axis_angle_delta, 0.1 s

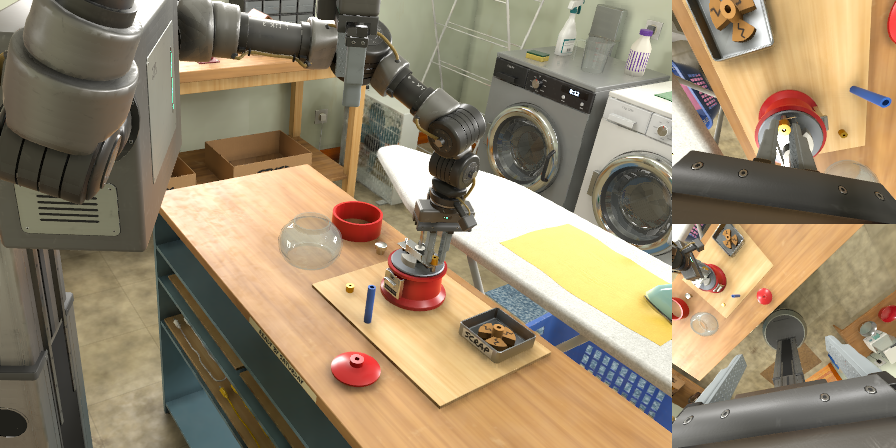R 379 -78 579, 0 0 -100, 0 -100 0, 110. L 630 228 132, 0 6 -100, -100 -4 0, 16. Base. Camera 283 -896 828, 11 87 -49, 99 -7 8

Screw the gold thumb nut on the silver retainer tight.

right position: 0.0 0.0 0.0
left position: 0.0 0.0 0.0; rotation: 0.20 -0.23 0.95 0.3; gripper: 3.1
base: 0.0 0.0 0.0
